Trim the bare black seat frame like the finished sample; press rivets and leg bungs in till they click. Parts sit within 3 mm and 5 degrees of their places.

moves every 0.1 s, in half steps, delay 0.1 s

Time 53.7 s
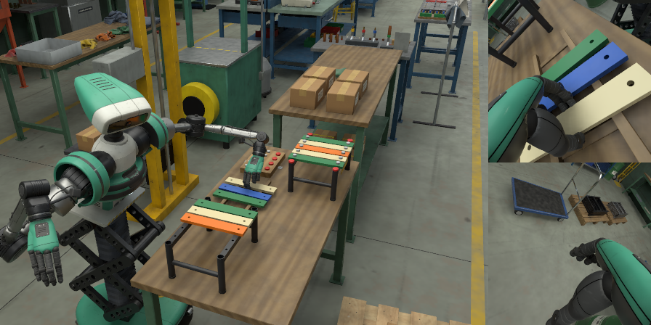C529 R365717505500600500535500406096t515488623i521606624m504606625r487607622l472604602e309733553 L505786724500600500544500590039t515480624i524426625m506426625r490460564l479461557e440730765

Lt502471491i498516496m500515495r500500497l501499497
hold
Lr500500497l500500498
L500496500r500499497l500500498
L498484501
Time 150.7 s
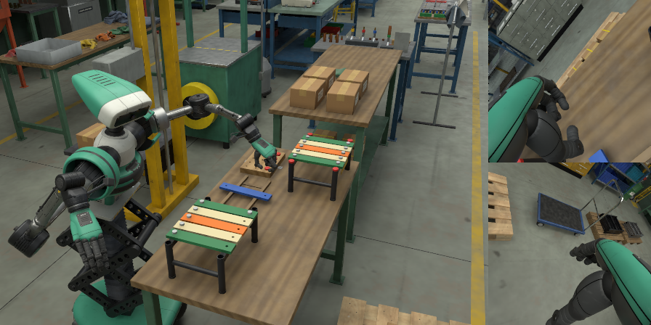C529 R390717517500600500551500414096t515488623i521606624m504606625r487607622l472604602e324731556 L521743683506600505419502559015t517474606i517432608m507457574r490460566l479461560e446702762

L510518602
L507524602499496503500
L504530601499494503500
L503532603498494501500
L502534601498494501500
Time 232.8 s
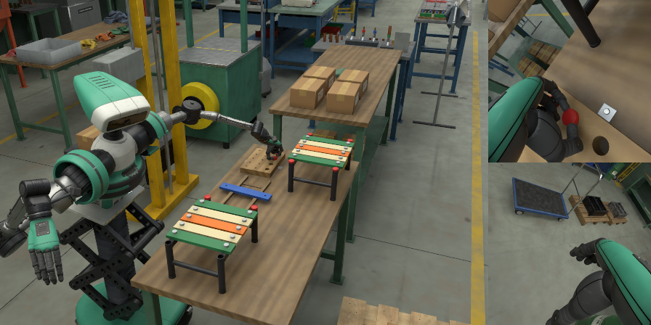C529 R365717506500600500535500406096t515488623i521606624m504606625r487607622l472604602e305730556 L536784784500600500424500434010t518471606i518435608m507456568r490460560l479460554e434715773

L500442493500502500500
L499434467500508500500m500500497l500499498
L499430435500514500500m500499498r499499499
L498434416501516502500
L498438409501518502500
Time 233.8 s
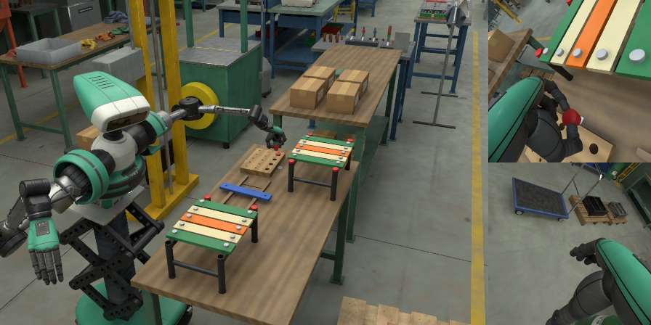C529 R365717506500600500535500406096t515488623i521606624m504606625r487607622l472604602e305730556 L535752749500600500411500454011t517471606i518435608m507455563r490458556l478459551e436712772

L492454404500520500500
L485464401500520500500
L480472397498518501500e525498480
L476484398498518501500e527500476
L473492397500518500500e528508474
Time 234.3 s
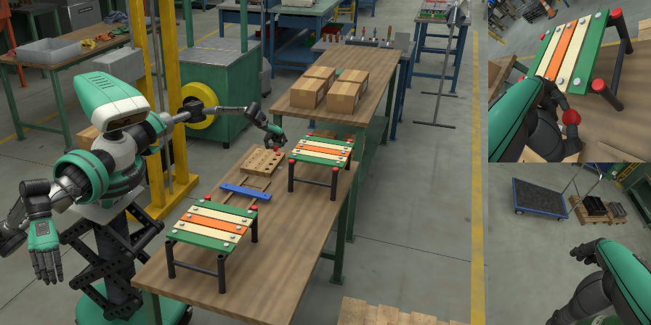C529 R365717506500600500535500406096t515488623i521606624m504606625r487607622l472604602e305730556 L532741722500600500404500471011t517471606i518435608m507455563r490458556l478459551e443713766

L470498397500518500500e530508470
L467500396498518501500e530506470
L467500396498518501500
L470500397500518500500
L470498397500518500500
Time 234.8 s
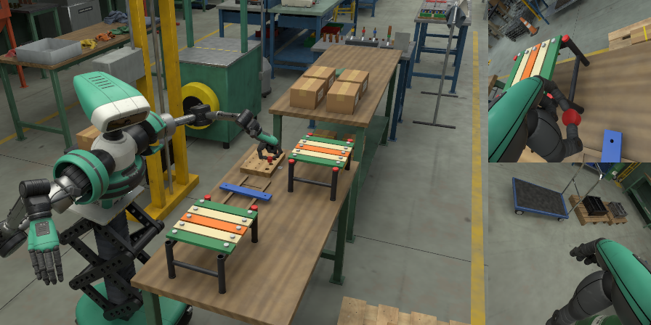C529 R365717506500600500535500406096t515488623i521606624m504606625r487607622l472604602e305730556 L523741693500600500401500487011t517471606i518435608m507455563r490458556l478459551e452715757

L469500398500518500500
L464500398498520501500
L458500400498520501500e530502448
L453498404500518500500e527498447
L450498406500518500500
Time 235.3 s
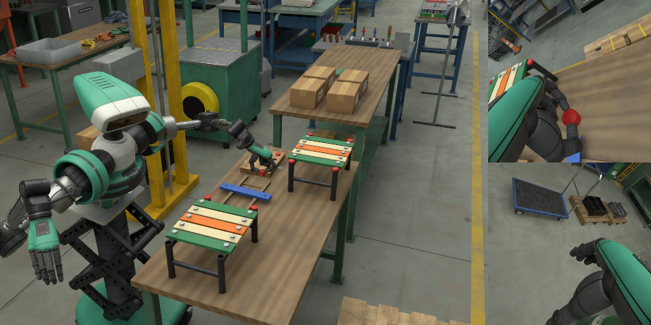C529 R365717506500600500535500406096t515488623i521606624m504606625r487607622l472604602e305730556 L513741666500600500400500505011t517471606i518435608m507455563r490458556l478459551e461717743

L444500408500518500500
L439502411500518500500
L439500411498518501500
L437498412498518501500e516498438
L437498412499518498500e513494435
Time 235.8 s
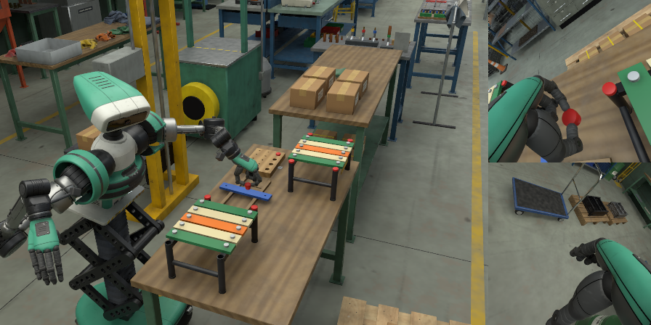C529 R365717506500600500535500406096t515488623i521606624m504606625r487607622l472604602e305730556 L498741641499600500402499522011t517471606i518435608m507455563r490458556l478459551e466718726

L435498413499518498500e510496433
L434500414498518501500
L432500418498518501500
L428500421500518500500
L425498423500518500500
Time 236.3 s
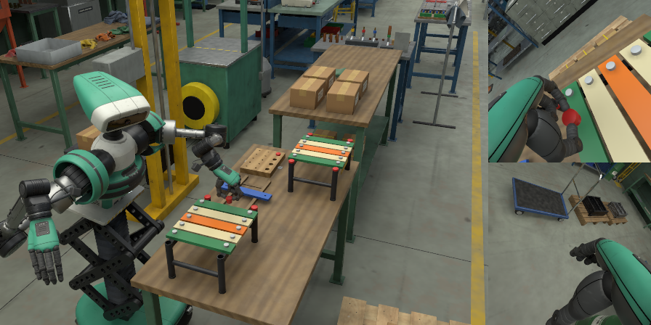C529 R365717506500600500535500406096t515488623i521606624m504606625r487607622l472604602e305730556 L479741617500600500408500538011t517471606i518435608m507455563r490458556l478459551e467718706

L422498425500518500500e491492431
L420500429500520500500e487490431
L418502430498520501500e484494431
L416504431498520501500
L417506433498518501500
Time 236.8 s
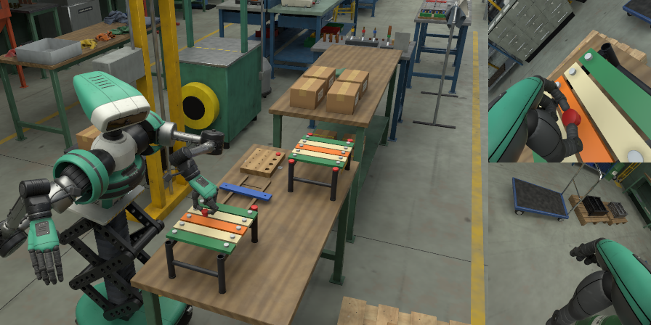C529 R364717506500600500535500406096t515488623i521606624m504606625r487607622l472604602e305731556 L458741597500600500416500554011t517471606i518435608m507455563r490458556l478459551e463716687

L416508434500516500500
L414514438500518500500e469494437
L415518444497520499500e472474449
L436522459497514499500e479466463
L460524474500506500500e485472474
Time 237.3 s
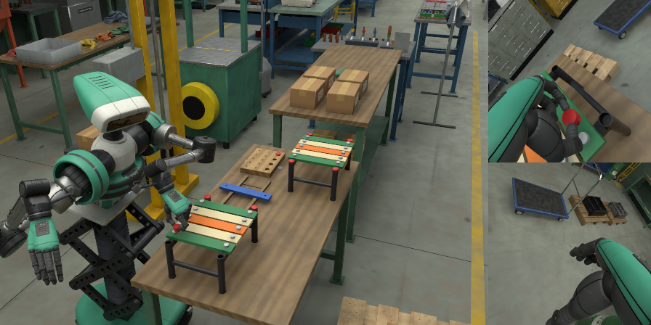C529 R364717506500600500535500406096t515488623i521606624m504606625r487607622l472604602e305730556 L435745580500600500426500568011t517471606i518435608m507455563r490458556l478459551e455712671

L482516488e492486488
L495504496
hold
hold
L499512503496500491500e502488503
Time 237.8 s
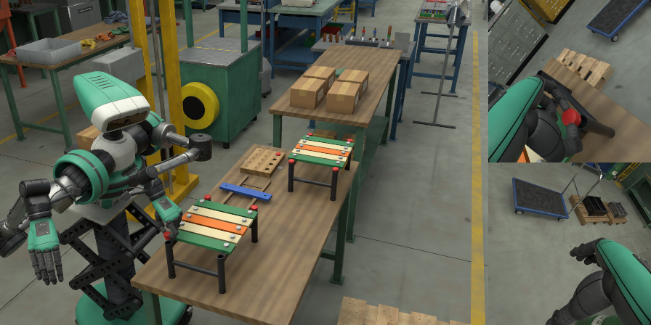C529 R365717506500600500535500406096t515488623i521606624m504606625r487607622l472604602e305730556 L431748578500600500427500568011t517471606i518435608m507455563r490458556l478459551e454710670

L499524503494500485500e501476502
L498522501496502488500e500484500
L500518500e500498500
L500518500
L501516502
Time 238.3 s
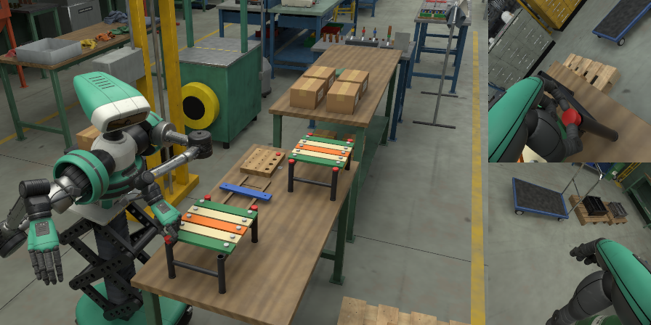C529 R364717506500600500535500406096t515488623i521606624m504606625r487607622l472604602e305730556 L431753578508600497428508569011t517471606i518436608m507455563r490458556l478459551e454707670

L500510500
L500502500
hold
hold
Lt500497499i500503499
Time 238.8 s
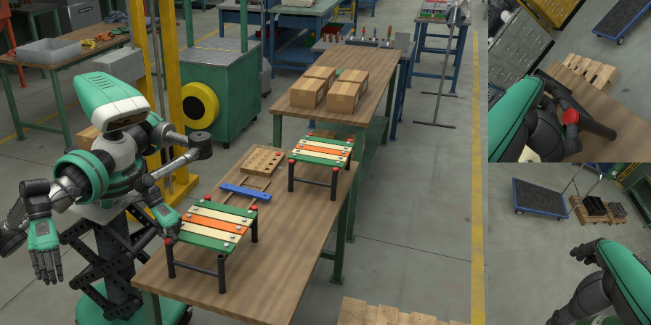C529 R364717506500600500535500406096t515488623i521606624m504606625r487607622l472604602e305730556 L432755578508600498428508569011t517471606i518435608m507455563r490458556l478459551e454708670

L500498500t500501500i500501500
L500496500i500499500
L501492502t500502500i500498500
L506474505500498500500t500502500i500497500
L517454515500496500500t500503500i500497500
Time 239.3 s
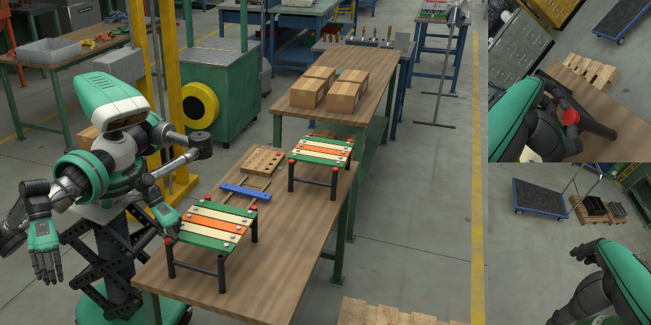C529 R365717506500600500535500406096t515488623i521606624m504606625r487607622l472604602e305730556 L432752578508600498427508568014t517473606i518433608m507455563r490458556l478459551e454707670

L545454534500492500500t499505500i499495500m500501504r500500503l500500502
L572462552500488500500i499496499m500502507r500501504l500501503e534484559
L585468563501486502500m500502508r500503505l501502506e535482573
L586470565501484502500m500501507r500501505
L583476567501484502500r500500504l500500503
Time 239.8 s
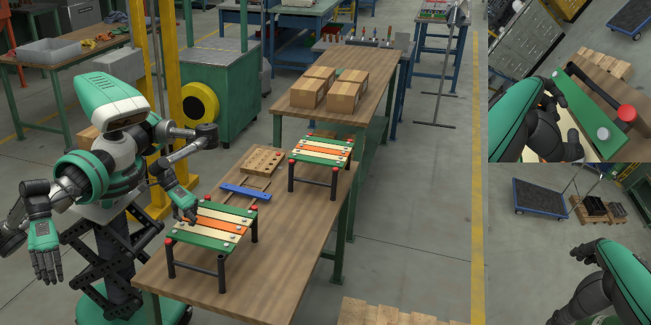C529 R365717506500600500535500406096t515488623i521606624m504606625r487607622l472604602e305730556 L450742592508600498420507560020t516478606i517428607m507457571r490460562l479461556e462703686

L581482568500486500500m500499503r500499503l500500502
L582486570500486500500r500500502l500500502
L582492573501484502500r500500502e514498577
L579496576501484502500e509498576
L578498578500486500500r500500501e504504577
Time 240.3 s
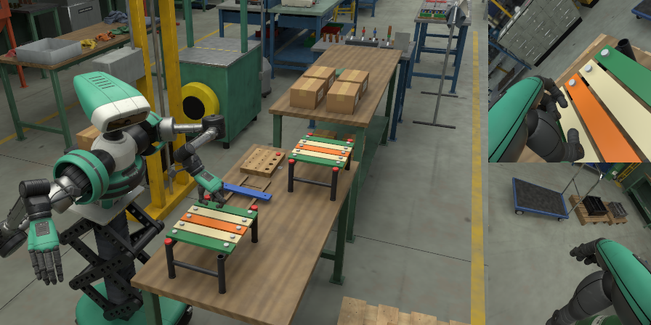C529 R365717506500600500535500406096t515488623i521606624m504606625r487607622l472604602e305730556 L472739611507600499413506548021t516478606i517428607m507456574r490459565l479461559e467703707

L574498580500486500500e500506578
L571500582501486502500e496506576
L569498586501484502500e492508576
L567500587500484500500e487504572
L563500588500486500500
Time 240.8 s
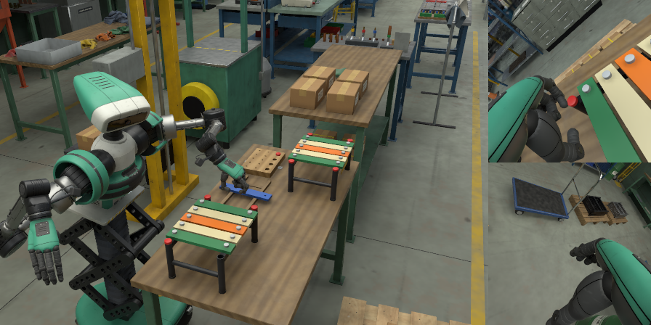C529 R365717506500600500535500406096t515488623i521606624m504606625r487607622l472604602e305730556 L492739634506600500407506535021t516478606i517428607m507456574r490460566l479461559e465705728

L562498591501486502500
L562498591501486502500
L564500589500484500500
L562500591500484500500e474500554
L558498591500486500500e471498554
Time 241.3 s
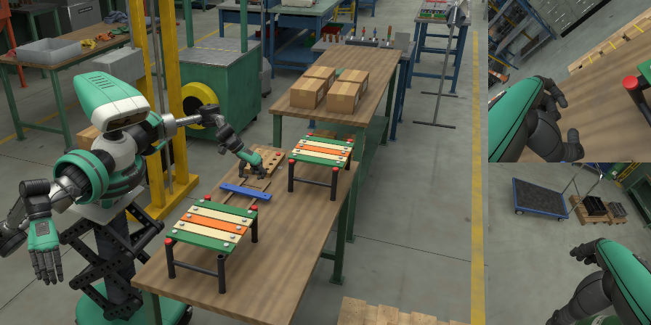C529 R365717506500600500535500406096t515488623i521606624m504606625r487607622l472604602e305730556 L509739659505600501403504522021t516478606i517428607m507456574r490460566l479461559e459707746

L553498595500486500500e471500549
L550500597501484502500
L545500600501484502500
L540500601500486500500
L535498604500486500500
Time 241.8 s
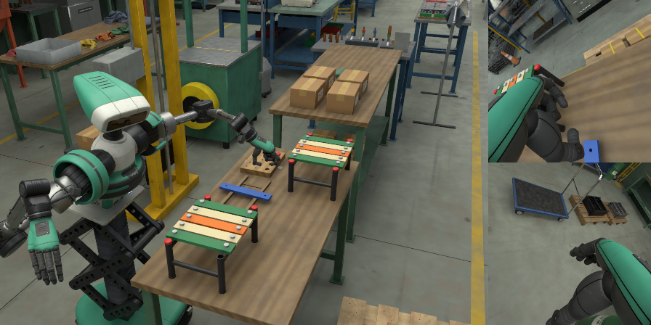C529 R365717506500600500535500406096t515488623i521606624m504606625r487607622l472604602e305730556 L522739686504600501400503509021t516478606i517428607m507456574r490460566l479461559e451708759

L532498607500484500500
L531500605500486500500
L533500604500486500500
L533500604500484500500
L533500604500484500500
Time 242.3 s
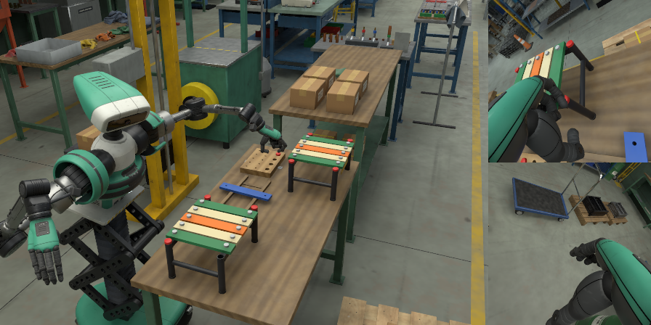C529 R365717506500600500535500406096t515488623i521606624m504606625r487607622l472604602e305730556 L531739715503600501400503495021t516478606i517428607m507456574r490460566l479461559e442709768

L531502605501486502500
L529506606501486502500
L525516604500484500500
L521526602500484500500
L518538600500484500500
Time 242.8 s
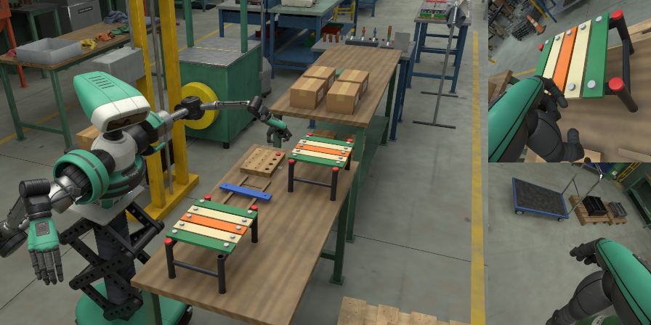C529 R365717506500600500535500406096t515488623i521606624m504606625r487607622l472604602e305730556 L538742743501600501402502481021t516478606i517428607m507456574r490460566l479461559e437709772

L511550597500484500500
L506560590500484500500
L505564589500486500500
L504566587500486500500
L502566588500484500500
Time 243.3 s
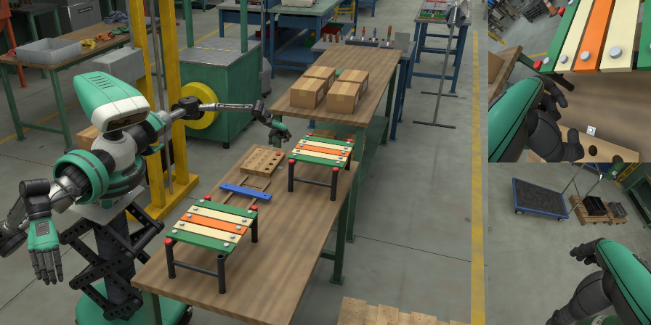C529 R365717506500600500535500406096t515488623i521606624m504606625r487607622l472604602e305730556 L541759769500600501406501467021t516478606i517428607m507456574r490460566l479461559e433711774

L502566588500484500500
L503566585500486500500
L503566583499484498500
L503566578500484500500e521512485
L502558559500490500500e523510484
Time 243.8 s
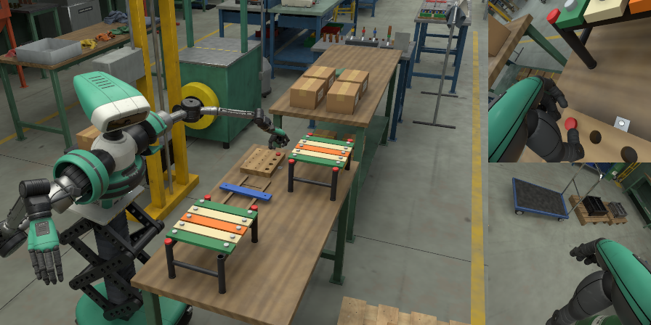C529 R365717506500600500535500406096t515488623i521606624m504606625r487607622l472604602e305730556 L541777792500600500412500453021t516478606i517428607m507456574r490460566l479461559e436714772

L502544535
L500526514
hold
L500500500
hold
hold
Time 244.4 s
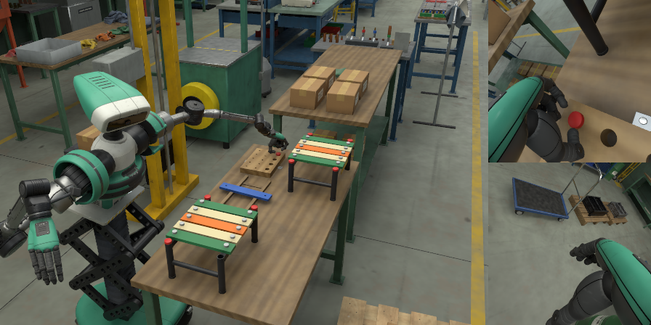C529 R365717506500600500535500406096t515488623i521606624m504606625r487607622l472604602e305730556 L541783796500600500412500452021t516478606i517428607m507456574r490460566l479461559e439715770

hold
hold
hold
L499500498
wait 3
L500508500
L501516497
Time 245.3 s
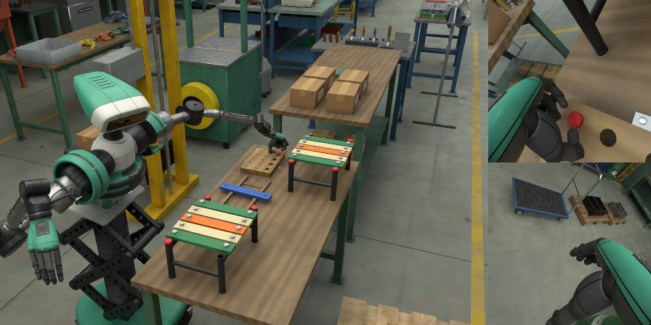C529 R365717506500600500535500406096t515488623i521606624m504606625r487607622l472604602e305730556 L541784796500600500412500452021t516478606i517428607m507456574r490460566l479461559e439715770

L501518497
L500514500t500497500i500503500
L498510501t501495500i501505500
L500506500
Li500499500
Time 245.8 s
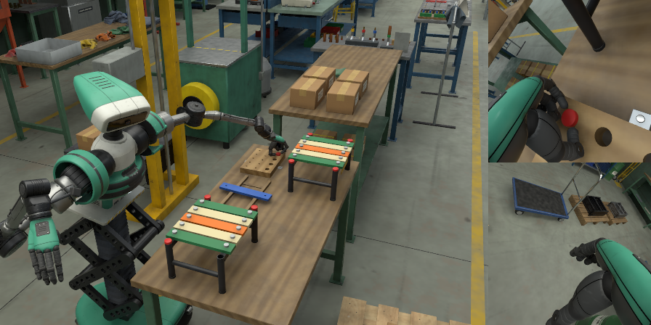C529 R365717506500600500535500406096t515488623i521606624m504606625r487607622l472604602e305730556 L542787796500600500412500452017t517475606i517430607m507456574r490460566l479461559e440716769

Lt500498500
Li500499500
Lt501498500
L500502500t501498500
Lt501497500
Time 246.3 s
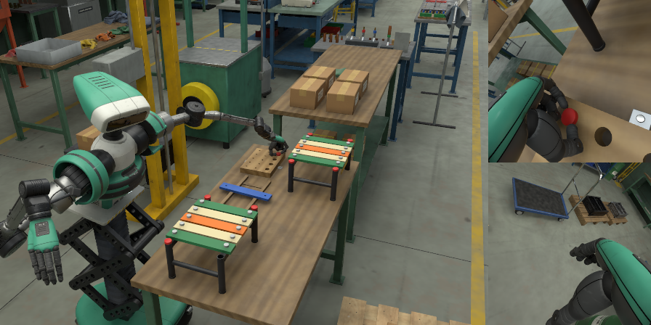C529 R364717506500600500535500406096t515488623i521606624m504606625r487607622l472604602e305730556 L541787796500600500412500452014t517472606i517429607m507456574r490460566l479461559e440716769

Lt500498500
Lt500502500i500501500
Lt500500499i500503499m500500499r500500499l500500499
Lt500497498i501506498m500500497r500500497l501500497
L500500500
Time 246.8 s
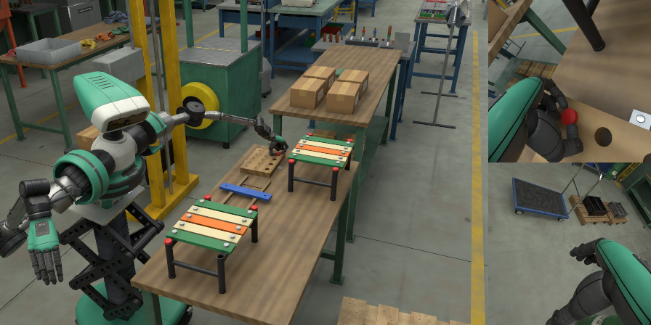C529 R364717506500600500535500406096t515488623i521606624m504606625r487607622l472604602e305730556 L541787796500600500412500452012t517471605i517432606m507456573r490460565l479461558e440716769

Lt500495499i500504499m500500497r500500497
Lt500497500i500501501m500500497r500500497l500500498
Lt500499500i500500501m500500497l500500498
Lt500498499m500500497r500500497l500500498
Li500501500m500500497r500499498l500499498
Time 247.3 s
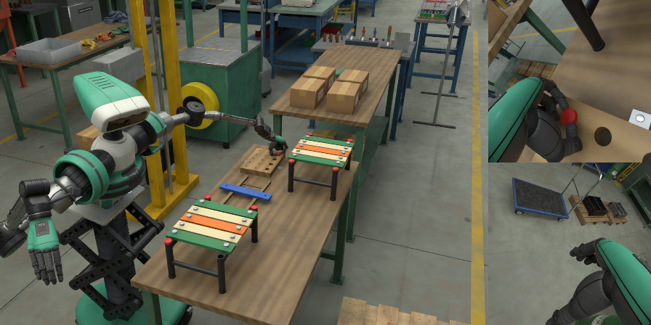C529 R364717506500600500535500406096t515488623i521606624m504606625r487607622l472604602e305730556 L541787796500600500412500452011t517471606i518433607m507456568r490460560l479460554e440716769

Lt500498500i500502500
L500498500m500500499
L500492500
L500486500t500497499m500500501l500500501
L500478500
L500472500
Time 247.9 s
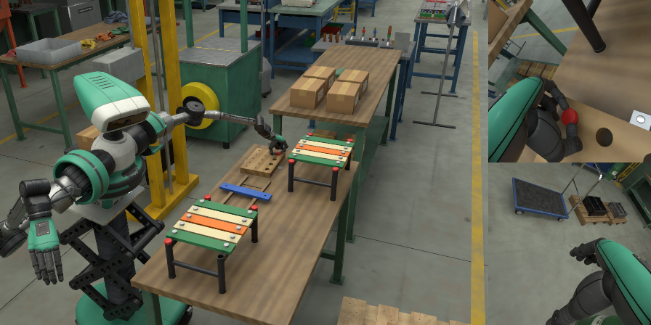C529 R365717506500600500535500406096t515488623i521606624m504606625r487607622l472604602e305730556 L542785796500600500412500452011t517470606i517433607m507456567r490459559l478459554e439715770

L499456498
L499442491
L496436462500504500500
L493436427500512500500
L491440409500516500500i501503499
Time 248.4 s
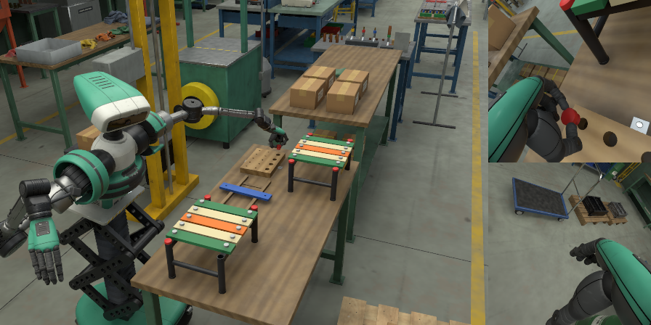C529 R365717506500600500535500406096t515488623i521606624m504606625r487607622l472604602e305730556 L541772790500600500411500454010t517470606i517433607m507456567r490459559l478459554e434712774

L489446403498516501500t501497499m500500499l500500499
L491448402498516501500t501496499i501504498m500500498r499499499
L491450399499516503500t501495499m500500497r500499498l500499498
L490450400500516500500i500505498
L490450400500516500500t500494498m500499498r500499498l500499498
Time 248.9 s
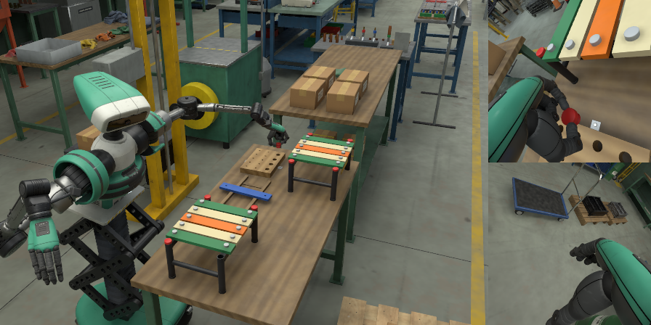C529 R365717506500600500535500406096t515488623i521606624m504606625r487607622l472604602e305730556 L538757764500600500405500468010t518470606i518434607m507456565r490458558l478459553e432710775

L491448402498516501500
L491448402498516501500
L491450402498516501500
L490452400500516500500e531492481
L488456399500516500500e531486478
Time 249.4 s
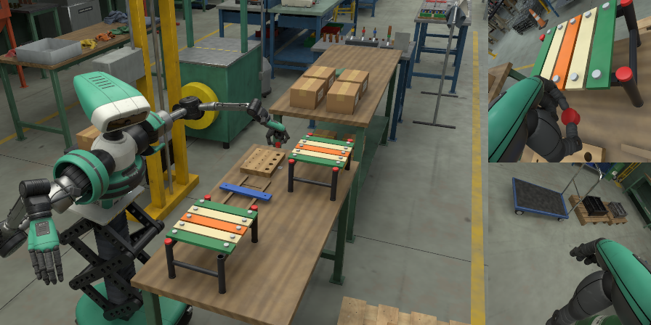C529 R365717506500600500535500406096t515488623i521606624m504606625r487607622l472604602e305730556 L536743737500600500402500483010t517470606i517434607m507455563r490457556l478458551e437709771

L486462398500516500500
L483472395499516503500
L481482394499516503500
L480490393500516500500
L478496394500514500500
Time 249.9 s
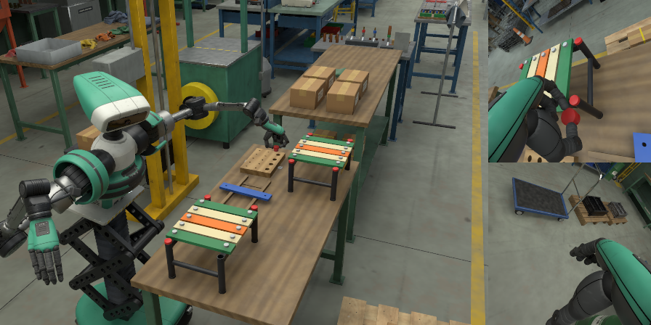C529 R365717506500600500535500406096t515488623i521606624m504606625r487607622l472604602e305730556 L531735708500600500400500497010t517470606i517434607m507455563r490457556l478458551e447707763

L477498392498514501500
L475500393498516501500
L474500392500516500500e533490456
L472498393499516498500
L471498394499516498500
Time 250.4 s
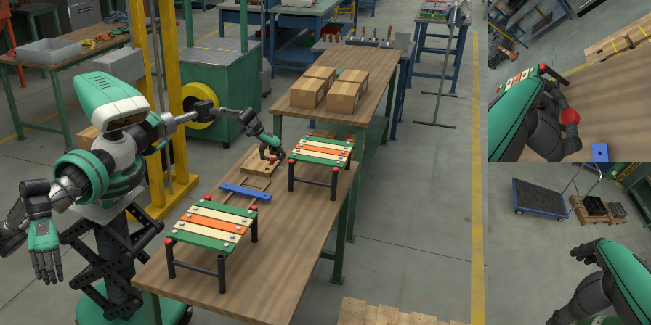C529 R365717506500600500535500406096t515488623i521606624m504606625r487607622l472604602e305730556 L525735679500600500401500512010t517470606i517434607m507455563r490457556l478458551e456705751

L471500394500516500500
L469500395498516501500
L467500396498516501500e526492439
L466500395500516500500
L465498396500514500500
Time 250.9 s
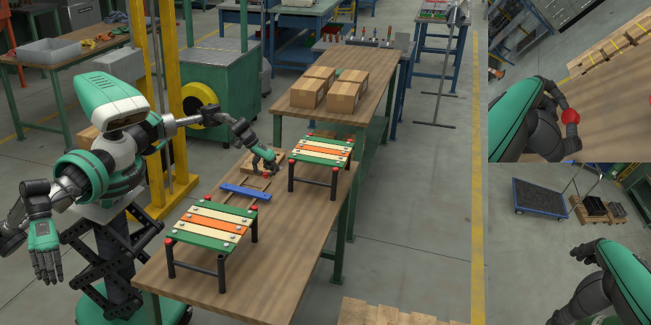C529 R365717506500600500535500406096t515488623i521606624m504606625r487607622l472604602e305730556 L516735650500600500404500527010t517470606i517434607m507455563r490457556l478458551e464704733

L463500397499514498500
L463504397499516498500e512494426
L461506398500516500500e508494424
L459506397498516501500e504496422
L457512399498516501500
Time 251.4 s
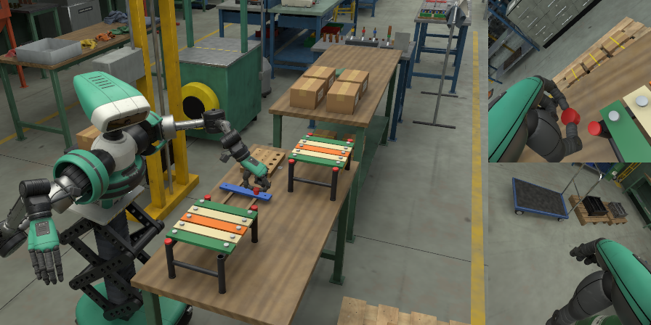C529 R365717506500600500535500406096t515488623i521606624m504606625r487607622l472604602e305730556 L506736621500600501408499540010t517470606i517434607m507455563r490457556l478458551e467703712

L456512401499516498500
L455512402499516498500
L452512402499514498500e484500416
L452514402499514498500e478498415
L454514401497516499500e473500414
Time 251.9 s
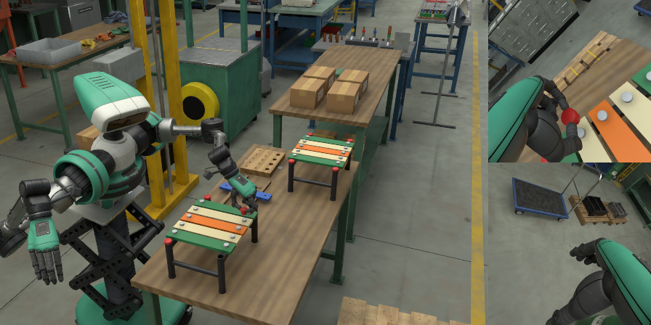C529 R365717506500600500535500406096t515488623i521606624m504606625r487607622l472604602e305730556 L494740594500600500415500553010t517470606i517434607m507455563r490457556l478458551e464704689

L454516401498516501500
L454514401500516500500e455494414
L455516402499518498500e449490416
L458516407499518498500e442498419
L467520428497512499500
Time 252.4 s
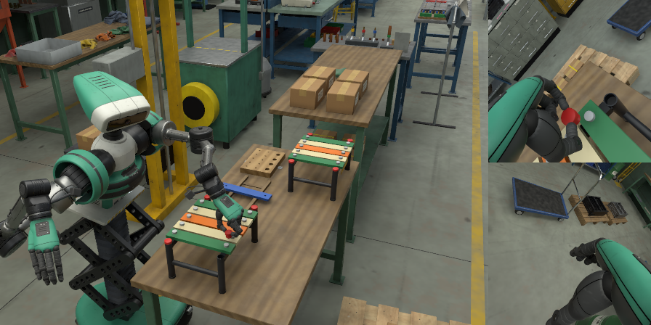C529 R365717506500600500535500406096t515488623i521606624m504606625r487607622l472604602e305730556 L481744567500600501425499566010t517470606i517434607m507455563r490457556l478458551e450703665

L479524451
L491516477
L498504494499500498500
hold
hold
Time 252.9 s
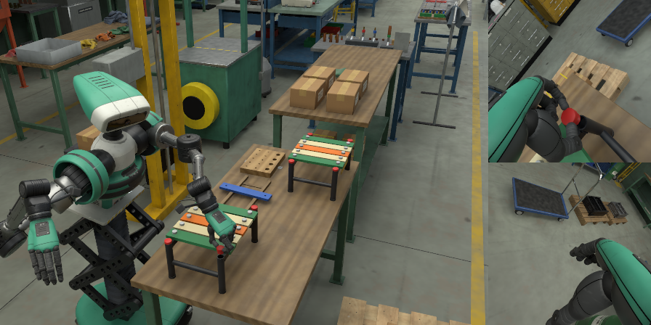C529 R365717506500600500535500406096t515488623i521606624m504606625r487607622l472604602e305730556 L477748558500600500427500569010t517470606i517434607m507455563r490457556l478458551e445705659

hold
hold
L501512502502500499500
L499524503503500498500
L498526501503500498500
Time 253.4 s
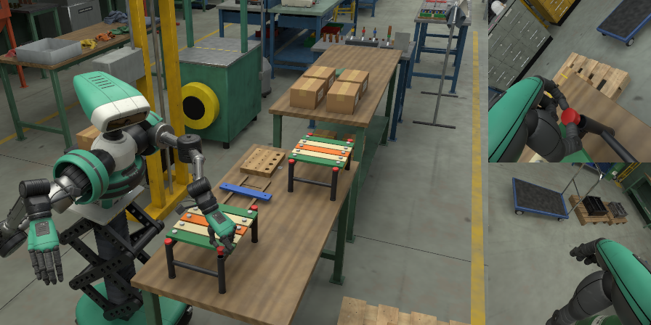C529 R365717506500600500535500406096t515488623i521606624m504606625r487607622l472604602e305730556 L477751558501600501427500569010t517470606i517434607m507455563r490457556l478458551e445706659

L500522500
L500520500
L501518502
L501512502
Lt501496499i501504499
